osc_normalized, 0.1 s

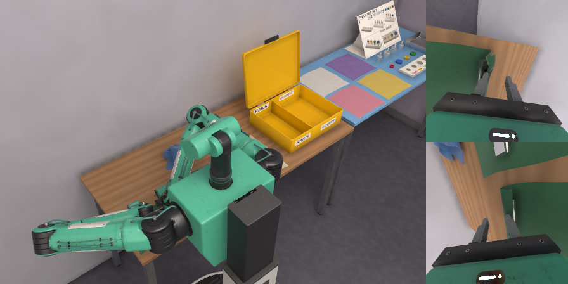R 435 63 62, 70 0 -71, -71 0 -70, 39. L 437 200 61, 71 -1 -71, 71 1 71, 39. Base. Camera -689 591 1519, 59 -44 -67, -61 -79 -1

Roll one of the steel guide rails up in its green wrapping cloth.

[0.030, 0.002, 0.014, 0.004, 0.080, -0.003, 0.24, 0.023, -0.005, 0.020, -0.004, 0.089, -0.001, 0.24, 0.000, 0.000, 0.000]
